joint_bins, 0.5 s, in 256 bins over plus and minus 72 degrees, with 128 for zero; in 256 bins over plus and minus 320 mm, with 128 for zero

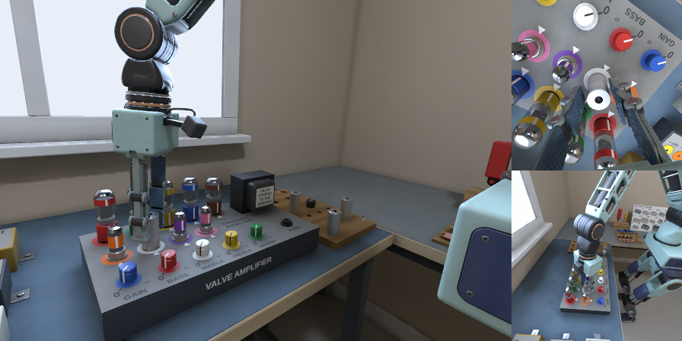R joints -12 44 24 100 -25 39 2, 473 270 100, 2 4 -100, -73 68 1, 39. Torso joints 389. Base. Camera 51 382 297, 76 -60 -24, -61 -79 5

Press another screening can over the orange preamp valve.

133 116 135 127 134 141 124 72 128 128 128 128
